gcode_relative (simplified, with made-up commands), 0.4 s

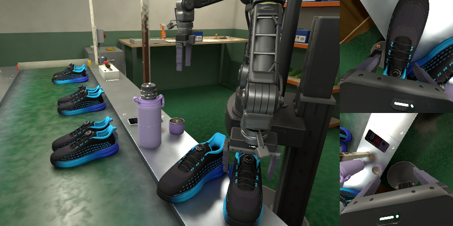R 389 38 272, 0 0 -100, 0 -100 0, 110. L 37 486 80, 2 -34 -94, 100 8 0, 110. Camera 23 1128 500, 34 -86 -38, -93 -37 1

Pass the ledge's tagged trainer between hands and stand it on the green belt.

T2 G91 G1 X-0.5 Y-0.2 Z-20.7
